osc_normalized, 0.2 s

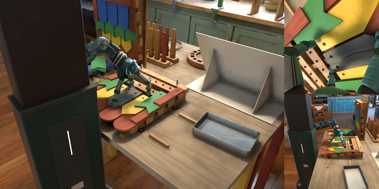R -66 -349 63, -20 -21 -96, 80 53 -29, 141, tips 0 -55 150, 98 57 135, -59 34 153. Base. Camera -799 214 633, 66 -54 -53, -63 -78 1

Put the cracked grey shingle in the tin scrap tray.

[0.009, -0.024, 0.019, -0.039, -0.034, 0.069, -0.69, 0.000, 0.000, 0.000, 0.000, 0.000, 0.000, 0.000, 0.000, 0.000, 0.000, 0.000, 0.000]
